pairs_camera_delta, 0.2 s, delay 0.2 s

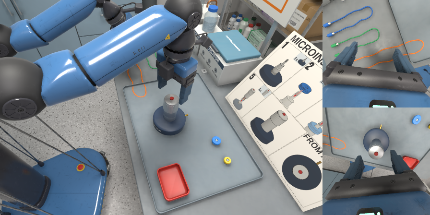R 33 -47 550, -4 61 79, 70 58 -42, 72. L -90 -242 756, 46 47 76, -22 88 -41, 94. Camera 564, 4 -62 -79

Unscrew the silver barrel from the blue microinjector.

R: position x=-2 y=+22 z=+29 | L: position x=+0 y=+0 z=+1
